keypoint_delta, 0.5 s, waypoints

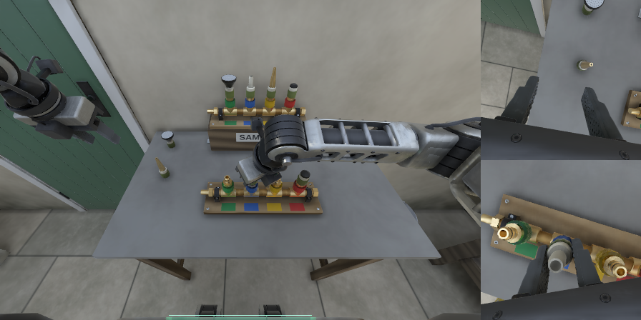R 34 373 263, -17 94 31, 87 0 50, 28. L -340 273 308, 0 94 34, 100 0 0, 54. Base. Head 0 49. Camera 496, 0 75 66, 100 0 0

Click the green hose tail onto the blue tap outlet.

R498519503526501512478501485 L500501502499500499499500499 B500500500 E500500
